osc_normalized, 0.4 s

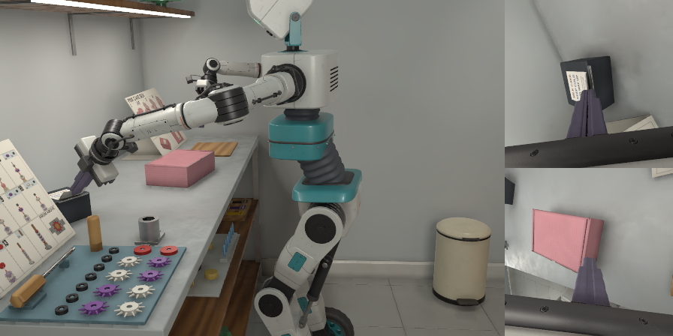R 490 -185 165, -1 56 -83, 1 -83 -56, 0. L 570 523 103, 71 -24 -67, -63 21 -74, 0. Base. Camera -322 1683 512, 30 -92 -25, -95 -30 -3

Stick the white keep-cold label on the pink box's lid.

[0.000, 0.000, 0.000, 0.000, 0.000, 0.000, 1.00, -0.054, 0.017, 0.220, 0.000, 0.000, 0.000, 1.00, 0.000, 0.000, 0.000]
